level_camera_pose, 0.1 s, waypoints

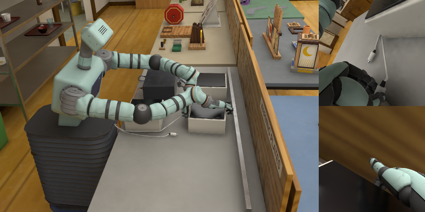R 271 874 1354, 30 92 25, 94 -23 -26, 0, tips 54 81 67, 19 63 87, 4 70 93. L 97 886 1384, 16 98 -7, 43 0 90, 9, tips 21 -34 103, 19 -58 106, 6 -53 106. Base. Camera 934, -3 51 86, 100 6 0
R568719588530592525594477474000t500500500i500500500m500500500 L524721596516598493543500590009t500500500i500500500m500500500 B500500500

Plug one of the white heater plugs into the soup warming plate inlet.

R568719589530592525594476474000i500501501 L524722597516598493543499590012t500502499i499498500m500497500
